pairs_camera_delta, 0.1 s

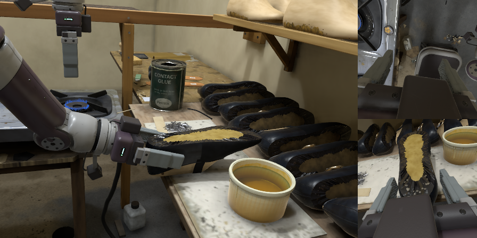R -20 63 637, 89 21 41, 31 38 -87, 86. L -246 -121 704, -8 92 38, 31 38 -87, 94. Camera 878, 8 -92 -38

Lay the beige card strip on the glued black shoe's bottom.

R: position x=+0 y=+0 z=-1 rotation rx=+0.2 ry=+0.2 rz=-0.3 grip=-4 | L: position x=+0 y=+0 z=+0 rotation rx=+0.1 ry=+0.0 rz=+0.0
